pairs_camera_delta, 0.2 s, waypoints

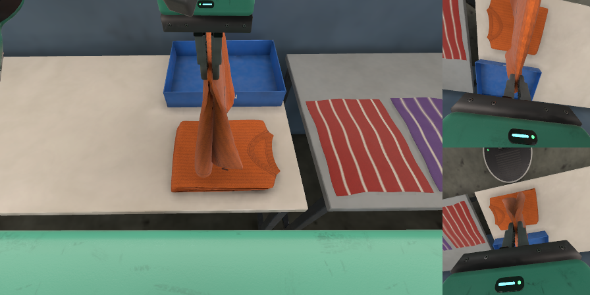R -18 -125 345, -1 54 84, -100 -1 0, 7. L -19 -314 465, 1 54 84, -100 0 1, 8. Base. Head 0 57. Camera 668, 0 -54 -84

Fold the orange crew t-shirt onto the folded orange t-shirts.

R: position x=-1 y=+0 z=+0 rotation rx=-0.1 ry=+0.1 rz=+0.0 grip=+1 | L: position x=-1 y=+0 z=+0 rotation rx=+0.0 ry=+0.1 rz=+0.0 grip=-1 | base forward=-2 left=-19 turn_left=+0.0
